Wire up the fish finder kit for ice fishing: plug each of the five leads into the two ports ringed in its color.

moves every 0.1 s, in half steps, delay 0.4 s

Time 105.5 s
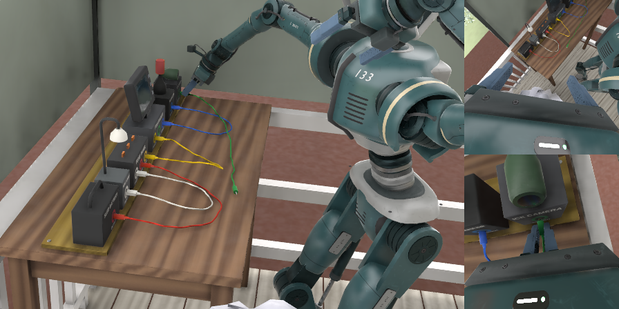C528 R469725783443582507511500599011e541633737 L551591527446567551584540537110e636605495

R482502497e503510503
Re504506502
hold
hold
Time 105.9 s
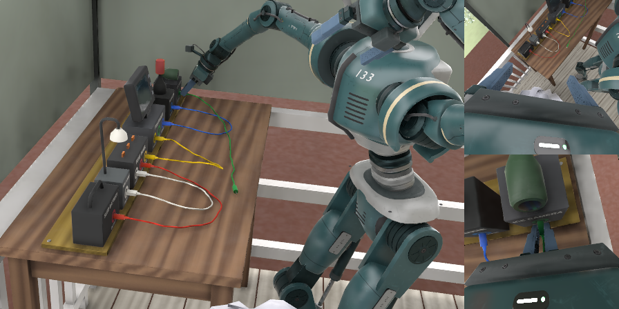C528 R468725783444583507511499599011e540635736 L551591527446567551584540537110e636605495

hold
hold
L494504502
Re500504500 L494514502e500512500
R482500497e503506500 L494522502e501522502
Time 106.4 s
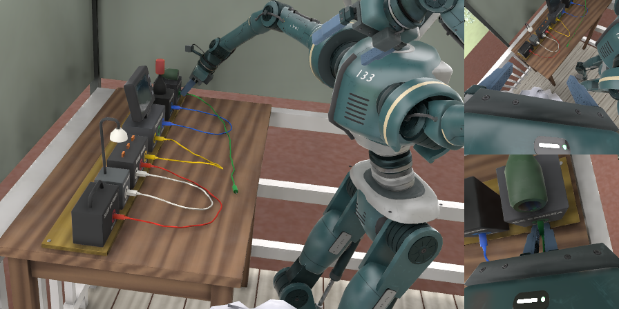C528 R468725784444583506511500599011e541635737 L552591527446567551584540537110e636605495

Re502506499 L494528502e500528503
Re500508497 L494532502e500532500
Re499508496 L494534502e500534500
R482502497e499510496 L496534501e500534500
Re499510496 L496532501e500532500
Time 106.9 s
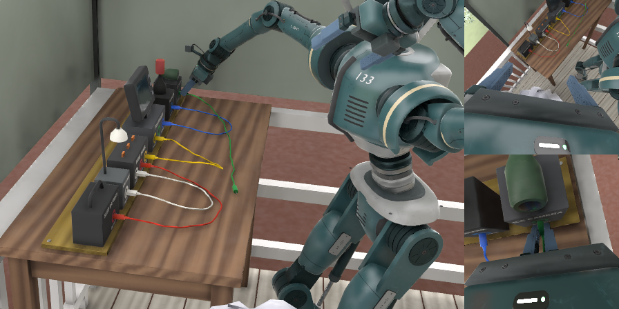C528 R468725783444583506511500599011e541636737 L551595527446567551584540537110e636609495

Re500510497 L496528501e500528500
Re500510497 L494520502e500520500
R483504498 L495512504e498512501
hold
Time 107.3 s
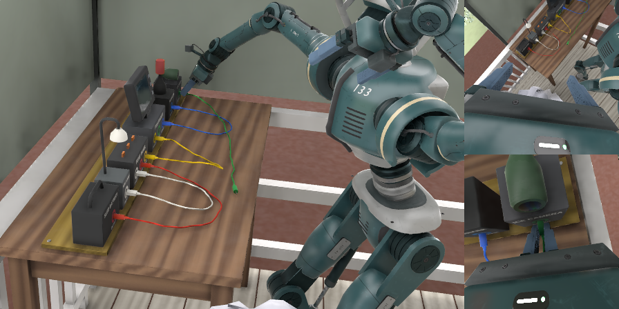C528 R467725783444583507511500599011e542637736 L551602527446567551584540537110e636617494

hold
hold
hold
R472504497
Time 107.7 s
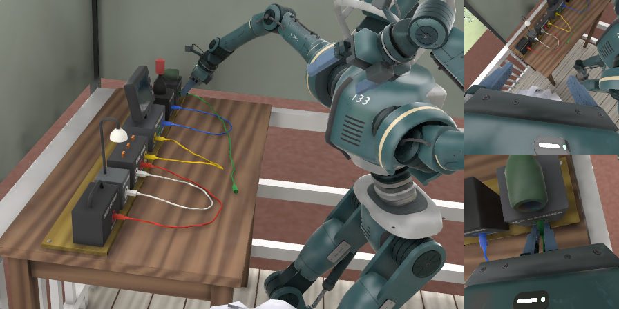C528 R467725783444583506511500599011e542638736 L551606527446567551584540537110e636620495

R461506496
R451506496499502506500e473520489
R444508494e471520487
R442508496
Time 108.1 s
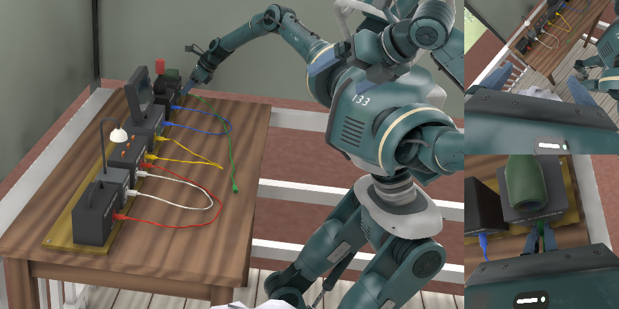C528 R467725783445583506511500599011e541638735 L552606527446567551584540537110e636620495

R493512504499500498500 B500500500
hold
hold
hold
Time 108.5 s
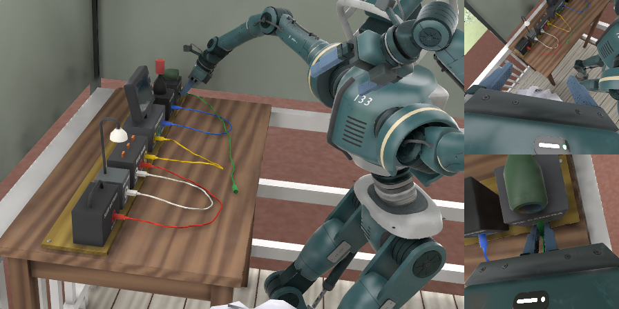C528 R467725783448585507512500599012e538640733 L553606527445567551584540537110e636620494

hold
R494506502502500506512
R498502501502500509500
hold
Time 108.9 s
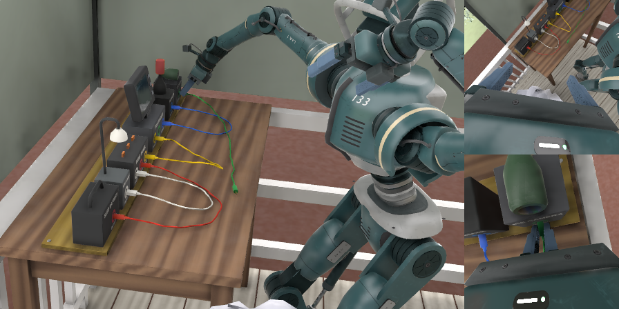C528 R467725783448585506511500599011e538638733 L552606527446567551584540537110e636620494

R503496500501500502500
R502498499501500502500
R500500500
hold
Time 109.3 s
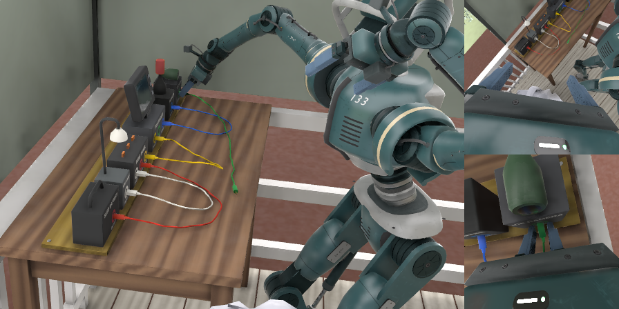C528 R467725784445583506511500599023e541638735 L551606528446567550584540537110e636620495

hold
hold
R512486498e503480497
R526470491500498500500e508456494
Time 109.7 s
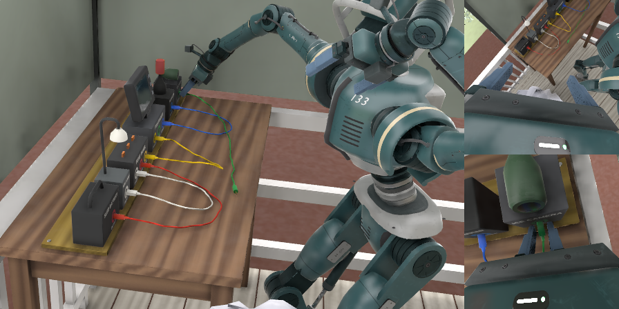C528 R467725784444583507511499599023e541637735 L551606527446567551584540537110e636620494

R539456466498488501500e514432486
R549456440498478501500e522420480
R547468415500468503500e537428485
R542484396498460504500
R537496384498456504500
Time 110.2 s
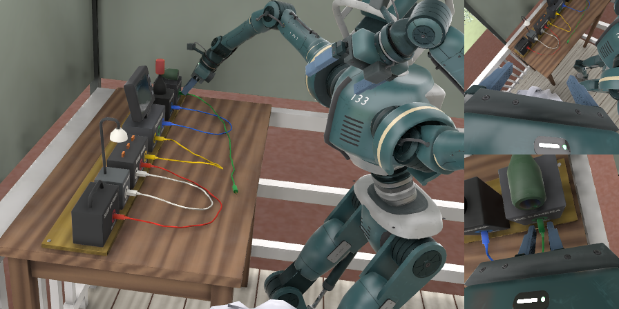C528 R471721782444583506510500600023e543628733 L551606527446567551584540537110e636620494

R534500380498456504500
R532500381498456504500
R532500381498454504500e516478492
R533500383497454503500
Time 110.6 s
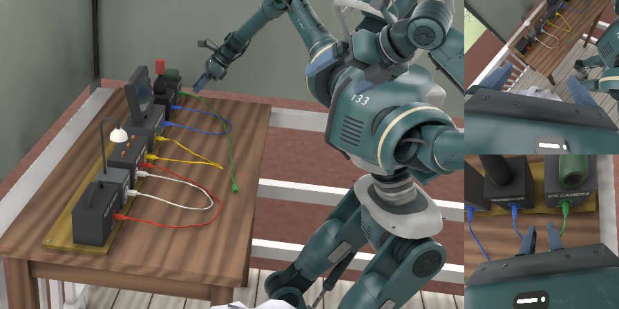C528 R481714763442581491484500599023e552615731 L551606527446567551584540537110e636620494

R532500381495454504500
R535498381495454504500e498486488
R536498383497454503500e490486485
R535500384497456503500
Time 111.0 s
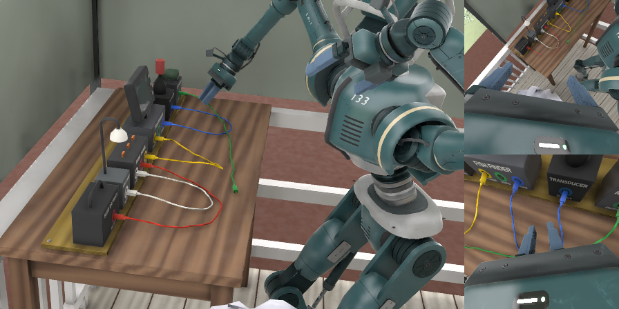C528 R488714737446579471453500588023e557610730 L551606527446567551584540537110e636620494

R535500384495456504500
R536500386495454504500e475492482
R536500388497456503500
R536502386496456501500
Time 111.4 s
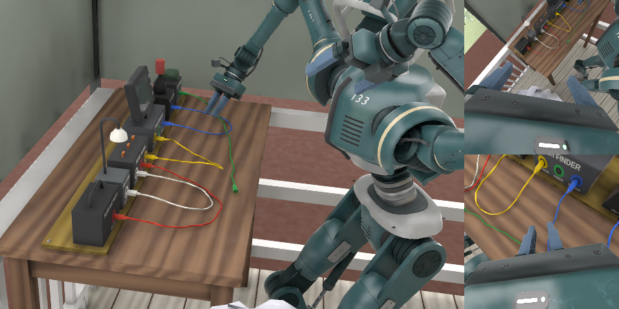C528 R496714711457577452426501567023e557607727 L551606527446567551584540537110e636620494

R536502388496456501500
R536502388496456501500e450504474
R534504390496458501500e443506469
R533512395496460501500
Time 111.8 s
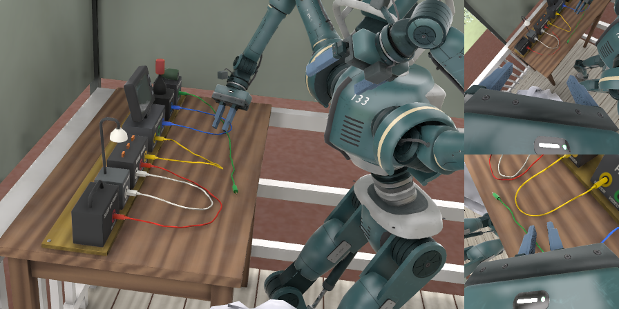C528 R504714685474574438408500539023e551606724 L551606527446567551584540537110e636620494

R531518408496464501500
R519528441497476500500
R507532471497488500500
R501522492
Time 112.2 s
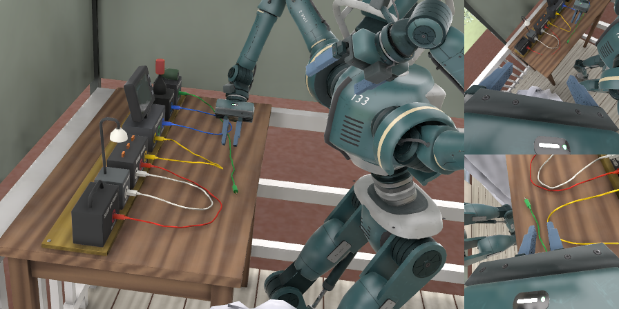C528 R511715661496572431400500506023e539608718 L551606527446567551584540537110e636620494

hold
R498500501
hold
hold
